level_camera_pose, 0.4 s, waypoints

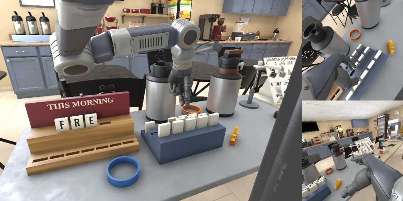R 475 124 370, -53 58 62, 58 -28 77, 96, tips 15 -12 123, 21 106 124, 4 106 125, -13 107 122, -28 104 102. L 128 241 564, 10 95 -31, 0 -31 -95, 30, tips 15 -24 124, 24 -69 125, 6 -69 126, -10 -40 66, -22 -39 59. Base. Camera 1173, 1 39 92, 100 -2 0
R619531343447558562558472577096t500500500i500500500m500500500r500500500l500500500 L532560391510595469500469405030t500500500i500500500m500500500r500500500l500500500 B500500500

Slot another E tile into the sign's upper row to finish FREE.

L548566391520595475535469411030i501500500
